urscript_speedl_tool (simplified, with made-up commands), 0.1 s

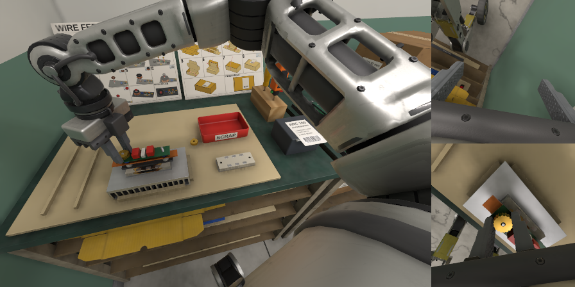R -225 290 259, 0 100 0, 29 0 96, 25. L -313 162 -289, 0 100 0, -86 0 -51, 110. Base. Head -30 45. Camera 408, 0 70 71, 100 0 0

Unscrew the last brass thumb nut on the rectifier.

right: speedl(in_tool([0.000, 0.000, 0.020, 0.00, 0.01, -1.40]), a=5)
right: rq_move(255)
left: speedl(in_tool([0.000, 0.000, 0.000, 0.00, 0.00, 0.00]), a=5)
left: rq_move(0)
set_base([0.000, 0.000, 0.00])
set_head([0.00, 0.00])
